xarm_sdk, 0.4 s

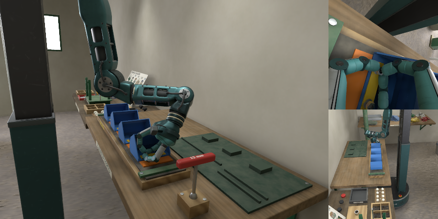R 191 -148 904, -57 38 -73, 18 92 34, 10, tips 0 -16 137, 5 3 133, -15 8 136. Base. Camera -74 -758 1242, 47 84 -26, 88 -48 4
arm.set_servo_cartesian([190.6, -147.6, 904.3, 155.3, -36.1, -175.6])
arm.set_gripper_position(55)
arm.move_thumb(0.0, -16.2, 137.2)
arm.move_index(5.3, 3.1, 132.9)
arm.move_middle(-14.6, 8.4, 136.2)
base.move(0.0, 0.0, 0.0)

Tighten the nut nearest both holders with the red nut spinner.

arm.set_servo_cartesian([193.3, -149.3, 907.7, 155.2, -36.1, -175.6])
arm.set_gripper_position(101)
arm.move_thumb(0.0, -18.2, 136.2)
arm.move_index(13.3, 8.2, 134.6)
arm.move_middle(-16.3, 9.8, 136.2)
